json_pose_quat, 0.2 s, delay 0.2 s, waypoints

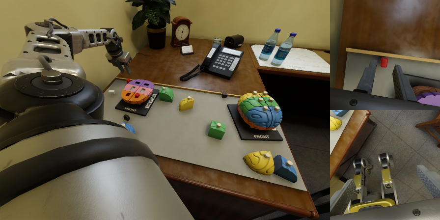R 299 -165 1103, 0 0 -100, 0 -100 0, 110. L 317 760 838, 26 18 -95, 57 -82 0, 30. Base. Head 54 45. Camera 87 66 1231, 41 58 -71, 81 -58 0
{"right": {"position": [0.299, -0.165, 1.103], "rotation": [0.000, 1.000, 0.000, 0.000], "gripper": 0.110}, "left": {"position": [0.317, 0.760, 0.838], "rotation": [0.048, -0.941, -0.298, -0.151], "gripper": 0.030}, "base": [0.000, 0.000, 0.000], "head": [0.948, 0.784]}

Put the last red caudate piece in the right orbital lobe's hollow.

{"right": {"position": [0.299, -0.164, 1.103]}, "left": {"position": [0.317, 0.760, 0.808], "rotation": [0.048, -0.942, -0.297, -0.151]}, "base": [-0.001, 0.000, 0.000]}
